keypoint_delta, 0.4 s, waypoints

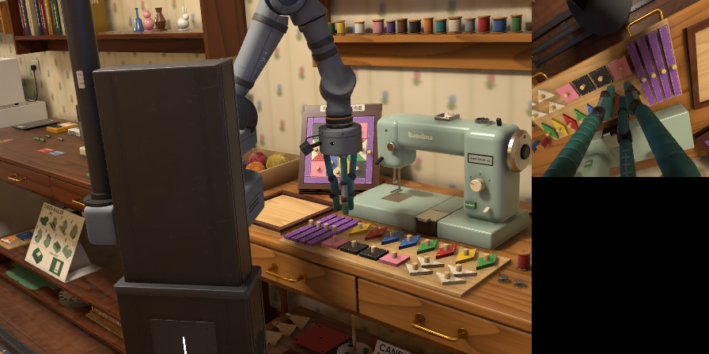R 147 513 1472, 0 100 0, -88 0 47, 22. Base. Camera 1376, -2 28 96, 100 8 0

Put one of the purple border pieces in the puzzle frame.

R429535609498501497502501505 B500500500
